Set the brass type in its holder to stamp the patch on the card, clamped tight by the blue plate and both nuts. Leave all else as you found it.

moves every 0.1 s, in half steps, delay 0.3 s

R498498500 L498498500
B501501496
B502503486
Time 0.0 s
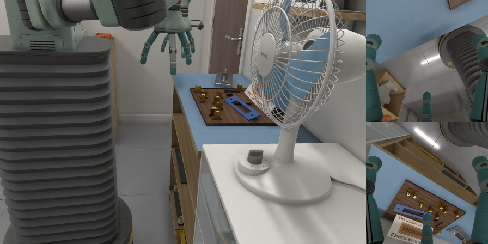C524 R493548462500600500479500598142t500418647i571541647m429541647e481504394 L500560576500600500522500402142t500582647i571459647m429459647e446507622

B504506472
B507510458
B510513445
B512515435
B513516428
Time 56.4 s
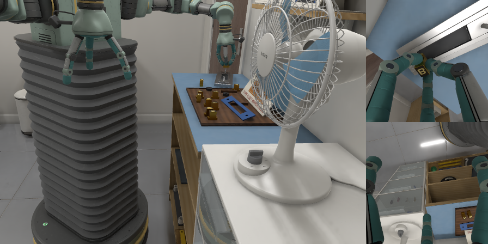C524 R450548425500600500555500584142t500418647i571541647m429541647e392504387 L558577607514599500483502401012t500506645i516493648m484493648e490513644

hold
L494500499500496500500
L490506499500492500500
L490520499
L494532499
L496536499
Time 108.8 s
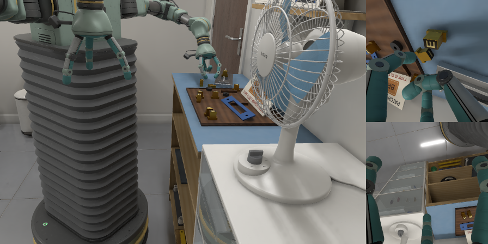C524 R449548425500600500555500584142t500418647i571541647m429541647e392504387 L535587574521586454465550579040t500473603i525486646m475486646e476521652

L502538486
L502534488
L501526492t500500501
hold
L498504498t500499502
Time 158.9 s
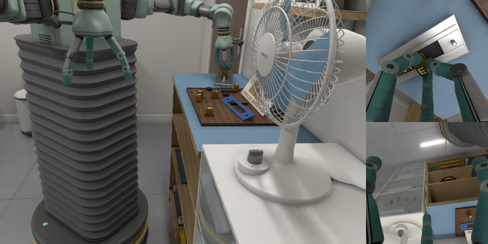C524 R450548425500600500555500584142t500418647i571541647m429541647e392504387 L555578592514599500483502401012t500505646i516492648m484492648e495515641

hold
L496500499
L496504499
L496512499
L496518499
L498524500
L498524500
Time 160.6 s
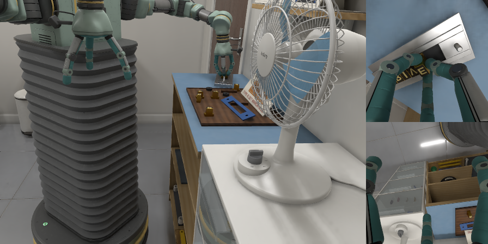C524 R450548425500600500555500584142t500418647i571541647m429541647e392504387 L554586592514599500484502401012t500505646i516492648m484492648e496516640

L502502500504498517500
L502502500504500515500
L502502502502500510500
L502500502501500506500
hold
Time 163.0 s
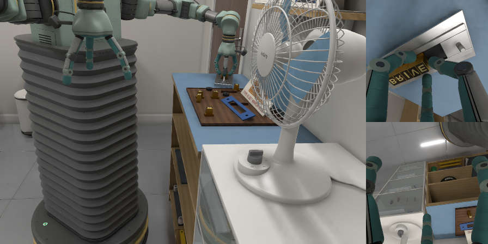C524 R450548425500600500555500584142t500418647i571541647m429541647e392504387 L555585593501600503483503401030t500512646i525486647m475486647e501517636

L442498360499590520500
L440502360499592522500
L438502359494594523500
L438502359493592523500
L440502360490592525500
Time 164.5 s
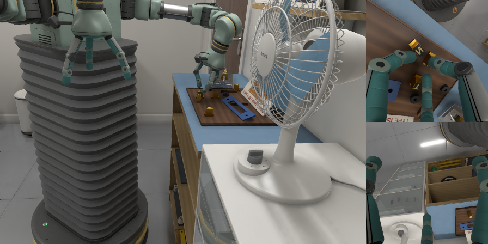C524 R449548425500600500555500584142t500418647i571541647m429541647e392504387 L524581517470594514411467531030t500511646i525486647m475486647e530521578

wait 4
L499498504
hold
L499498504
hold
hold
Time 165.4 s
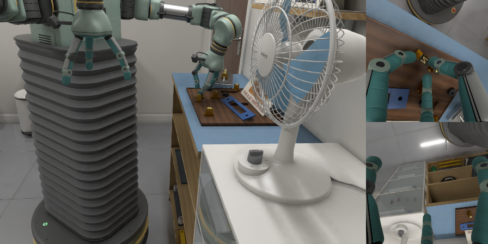C524 R449548425500600500555500584142t500418647i571541647m429541647e392504387 L522581514469594514414466538030t500511646i525486647m475486647e531522575

L493516505
L487534506
L483544508
L485538506
L491522505
hold
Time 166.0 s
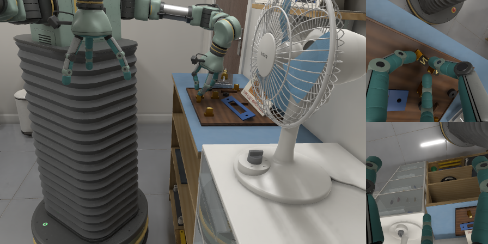C524 R449548425500600500555500584142t500418647i571541647m429541647e392504387 L522584514469594514414466538030t500511646i525486647m475486647e531523576

hold
hold
Lt500493499i492504500m508505500
Li491505500
Li490505499m509505500
Lt500497499i493504499m506504500
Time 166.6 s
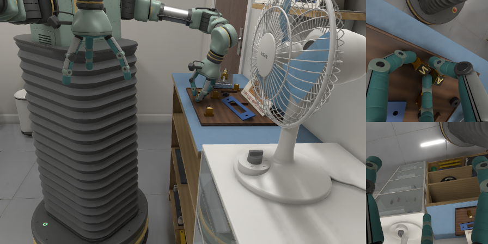C524 R449548425500600500555500584142t500418647i571541647m429541647e392504387 L520589515469594514414466538030t500511646i525486647m475486647e530526576

Li489505498m510505499
L498498502t500498498i489505498m511505498
Lt500497497i487505497m513504497
Lt500496496i484505494m517504494
Li483504492m518503492
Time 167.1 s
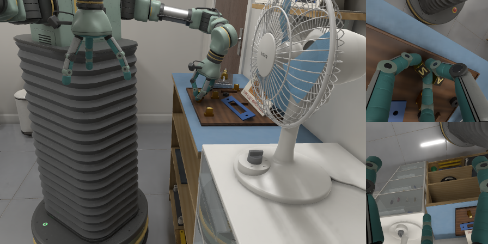C524 R449548425500600500555500584142t500418647i571541647m429541647e392504387 L520589515469594514414466538014t500505645i517491648m482491648e530526576

Lt500495498i484502493m517501493
hold
hold
L504478499
L512458500500498498500
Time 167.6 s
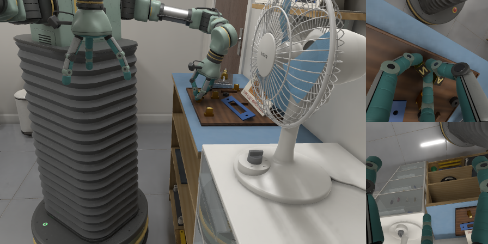C524 R449548425500600500555500584142t500418647i571541647m429541647e392504387 L520589515469594514414466538012t500506644i516492649m484493649e530526576

L525442520501484494500
L535442550502464486500
L545456590501440480500
L551474619502420476500
L554490638500410476500
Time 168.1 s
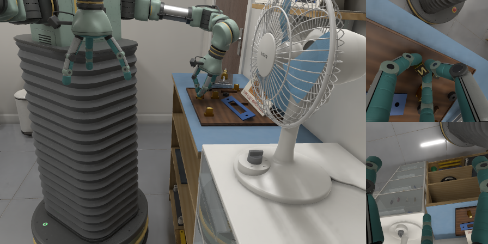C524 R450548425500600500555500584142t500418647i571541647m429541647e392504387 L522584515470594514413467536012t500504644i516491649m484491649e530523577

L554494641499404478500
L554496641495404479500
L552494639493404481500
L552494639490404484500
L552494639488404488500
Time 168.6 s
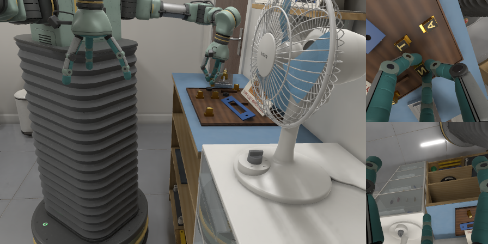C524 R449548425500600500555500584142t500418647i571541647m429541647e392504387 L532579535480598502403480490012t500504644i516491649m484491649e523520606

L550494637483406491500
L549494631481410493500
L542494613482422497500
L534494594484436498500
L524496568488454500500
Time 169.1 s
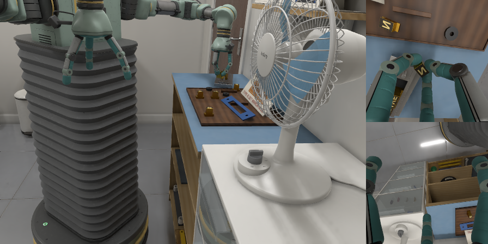C524 R450548425500600500555500584142t500418647i571541647m429541647e392504387 L546578568498599484437487424012t500504644i516492649m484491649e504518633

L517496547490468499500
L509496524494482499500
hold
hold
hold
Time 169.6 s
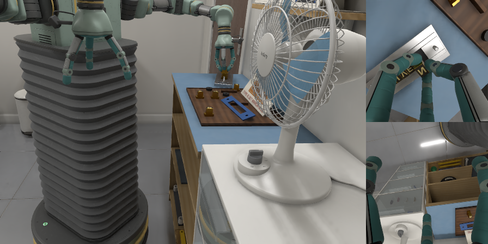C524 R450548425500600500555500584142t500418647i571541647m429541647e392504387 L554578587508596474477477405012t500504644i516492649m484490649e492513643

hold
hold
L494496497
hold
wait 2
L496500497500502500500
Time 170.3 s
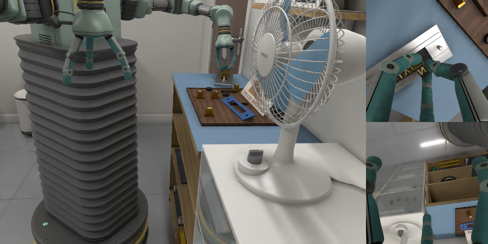C524 R450548425500600500555500584142t500418647i571541647m429541647e392504387 L554578588510596474480476405012t500504644i516492649m484490649e491513644

L496504497
L496514497
L496520499
L496524499
L496522499
L498518500
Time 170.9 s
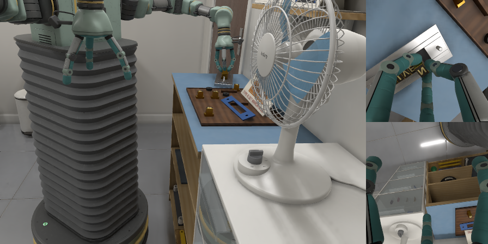C524 R450548425500600500555500584142t500418647i571541647m429541647e392504387 L554580588509596474479476405012t500504644i516492649m484490649e491513644

L498516500
L498510500
L496506499
hold
L494498499
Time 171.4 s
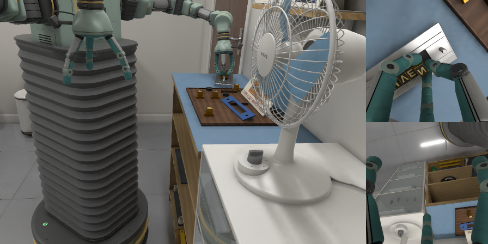C524 R450548425500600500555500584142t500418647i571541647m429541647e392504387 L554585588509596474479476405012t500504644i516492649m484490649e492514643

L494498499502500502500
L496498499501500506500
L500500500502500512500
L502500500504500517500
L502502500504500517500
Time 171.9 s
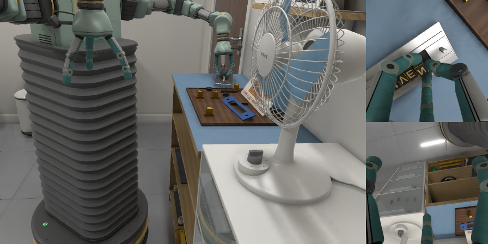C524 R450548425500600500555500584142t500418647i571541647m429541647e392504387 L554586588509596474479476405012t500504644i517491649m484490649e492514643

L502502500504500515500
L502502502502500510500
L502500502501500508500
Lt500501501i494501496m504504496
Lt500502501m503504496
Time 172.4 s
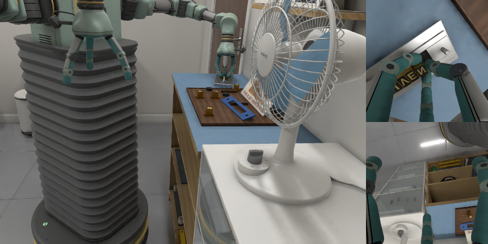C524 R450548425500600500555500584142t500418647i571541647m429541647e392504387 L554587588499597476482476405012t500504644i517492649m484490649e496516640

Lt500502501i492500496m504504496
Li489501495m508504495
L496496499i486501494m512504494
Lt500506502i501495498m500498498
Lt500506501i506492498m493495498
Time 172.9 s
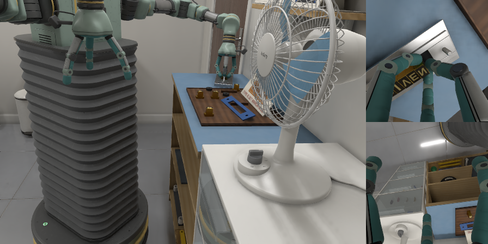C524 R450548425500600500555500584142t500418647i571541647m429541647e392504387 L555587589495597476483475405013t500506645i517492647m482492647e498517639

Lm493495498
Li509494499m490494500
Li507498501m496497502
Li503501502
Lm502500501
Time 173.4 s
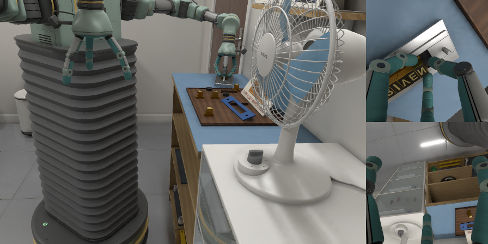C524 R450548425500600500555500584142t500418647i571541647m429541647e392504387 L555587589495597476483476405024t500511646i520486645m478489645e498517639

hold
Li499501500m501500500
hold
Lm500499500
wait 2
L496474499
L499452494
L510444463496500499500
L521458424494498501500
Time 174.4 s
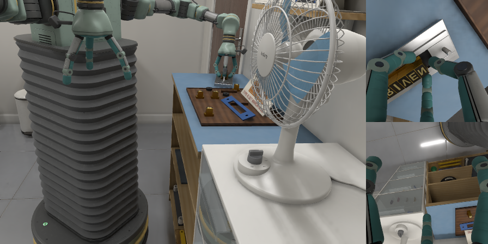C524 R450548425500600500555500584142t500418647i571541647m429541647e392504387 L555587589495597476483476405030t500512646i525486646m475486646e498517639

L533480388490498501500
L537498372490496502500
L536506378490498501500
L529508397490496501500
L519504424e540512449
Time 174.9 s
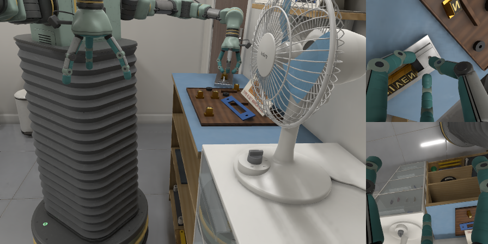C524 R449548425500600500555500584142t500418647i571541647m429541647e392504387 L558579578495596473484473405030t500512646i525486646m475486646e503518634

L512502449494498501500
L506498473
L500498488498500500500
hold
hold
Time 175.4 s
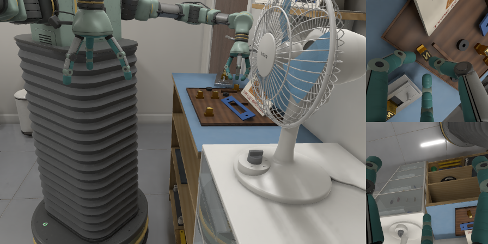C524 R450548425500600500555500584142t500418647i571541647m429541647e392504387 L564581557495594467486467407030t500512646i525486646m475486646e513522622

L498496502
L498500500
L497516495500496500500
L494532489500492500500
L494540487500492500500
